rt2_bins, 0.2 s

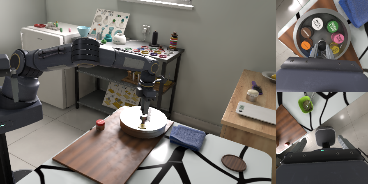R 444 44 328, 0 0 -100, 0 -100 0, 110. L 318 653 100, 0 0 -100, 98 -18 0, 26. Base. Camera 1133 45 655, -75 52 -42, 53 84 9

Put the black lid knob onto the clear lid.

0 128 128 128 128 128 128 0 128 128 128 129 127 85 217 128 128 128
